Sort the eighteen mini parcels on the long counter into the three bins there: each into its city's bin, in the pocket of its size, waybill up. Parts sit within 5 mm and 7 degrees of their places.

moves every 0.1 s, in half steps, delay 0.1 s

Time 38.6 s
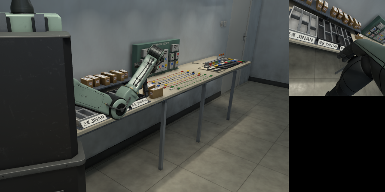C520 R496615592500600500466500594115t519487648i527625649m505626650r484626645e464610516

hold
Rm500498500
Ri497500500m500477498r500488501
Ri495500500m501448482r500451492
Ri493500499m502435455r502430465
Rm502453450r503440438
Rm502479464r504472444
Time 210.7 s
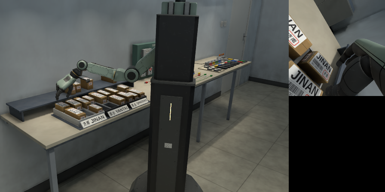C520 R359654671466590528436499424041t519515649i519597650m508554578r486551569e479613672

R489450594506498507500i500499500m500500507r501499507
R489450594506500507500t500501500m500500506
R490452593506500507500m500499505r500498505
R489452594506498507500m500499503r500499503
R491454595506498507500
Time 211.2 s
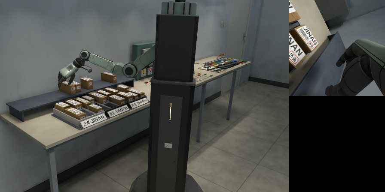C520 R356641697460586532437500423039t519516649i519596650m508553588r487549579e476608684

R489456594506500507500m500500501
R490470586506500507500
R491486572504500506500
R495508547503500503500
R497522525
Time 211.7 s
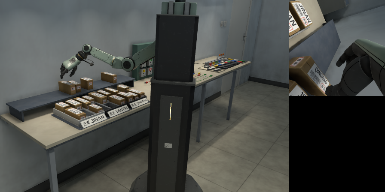C520 R353633721455582536438500422039t519516649i519596650m508553589r487548580e473600697

R498518510
hold
hold
hold
R498514499t500501500i500498500
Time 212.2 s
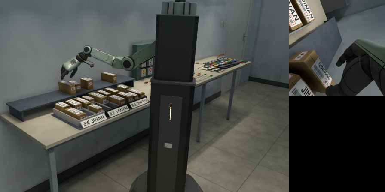C520 R353636723455582536437500422039t519516649i519596650m508553589r487548580e473599697

R496530500500502500500i500499500
R496540500t501505499i501495499m500500499r500500499
R497542501t500501500i500498500m500500501r499500500
R500536500t500501500r500500501
R500526500t500504500i500496500m500500499r500500499
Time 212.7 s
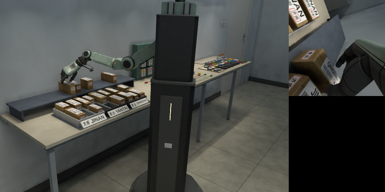C520 R352645723456582536437500423035t519519649i520593650m508553589r486548579e473599697

R500514500t500501500i500499500m499500500r501500500
Rm499500500
Rm500500501r500500501
hold
Rt500502500i499498500
Rt500505500i499495500
Ri500495500
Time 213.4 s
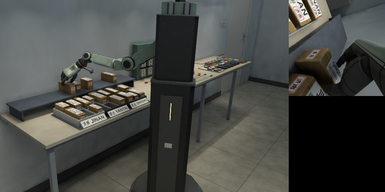C520 R352648723455582536437500423033t519520649i520592650m508552590r487548580e473600697

Rt500505500i500494500
Rt500504500i501494500
Rt500499500i500499500
Rt500503499i500496499m500500499r500500499
Rt501508498i501492498m500500496r500500497
R500496500t501511498i501490498r500500496
R500478500m500500496
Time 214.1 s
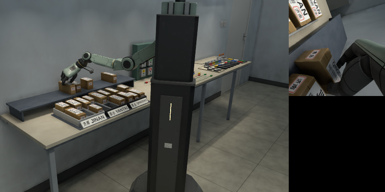C520 R352648723455582536437500423025t519525648i520586650m508553588r487548579e473600697

R501454498i501490499m500500496r500500496
R501424498m500500496
R504404501i501490498m500500496r500500497
R515402506m500500496r500501497
R531414510
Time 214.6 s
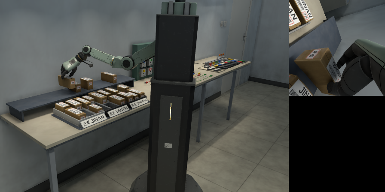C520 R352630723455582536437500423024t520525648i520585650m508553581r487548573e473598698

R557438520499502497500t500510498m500500497r500501497
R579462529m500501497r500501497
R595486532
R602502535
R604510536499502497500m500501499r500502499
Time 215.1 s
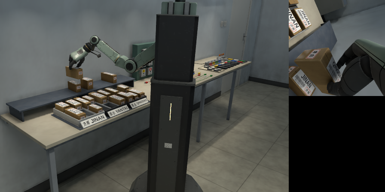C520 R369618728456582537436500423025t520525648i520585650m508554577r487550569e480606700

R602510535
R602510535499502497500
R602510535497502497500
R602510535
R603510538
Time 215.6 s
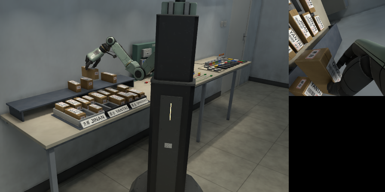C520 R397620737457582536435499424025t520525648i520585650m508555576r487552568e497619703

R604510536500502496500
R602510535
R602510535
R602510535497502497500
R600518535
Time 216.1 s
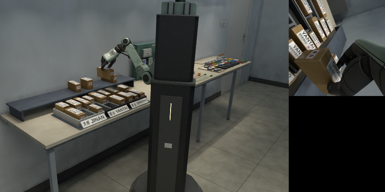C520 R426622747458583536434500425025t520525648i520585650m508555576r487552568e513627705

R595532532
R577554528
R555574519499502497500
R531590510
R511594504
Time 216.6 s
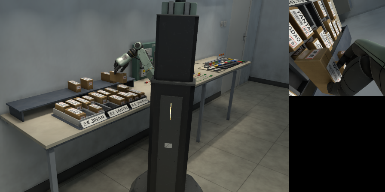C520 R448634754459584536434499425025t520525648i520585650m508555576r487552568e527634702

R502578501501500498500
R501552498
R503526499
hold
hold
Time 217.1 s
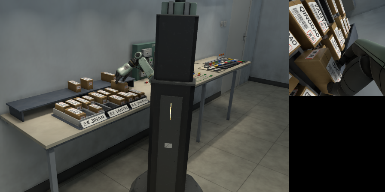C520 R450652755460584536433500425025t520525648i520585650m508555576r487552568e533637695

hold
R499508502498498499500
R499518502
R499520502
R499518502
